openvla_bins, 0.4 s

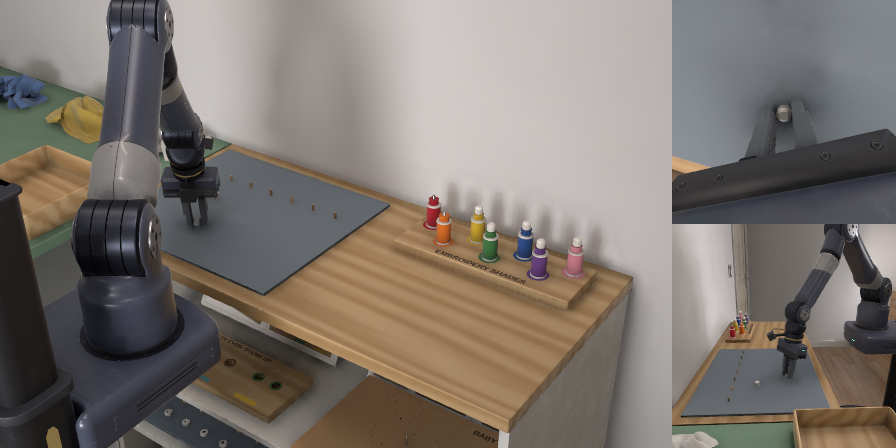R -293 -13 1981, 3 76 65, 100 0 -5, 20. Base. Camera 1009, -3 -86 -51

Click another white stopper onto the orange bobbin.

128 127 127 128 128 128 0 128 128 128
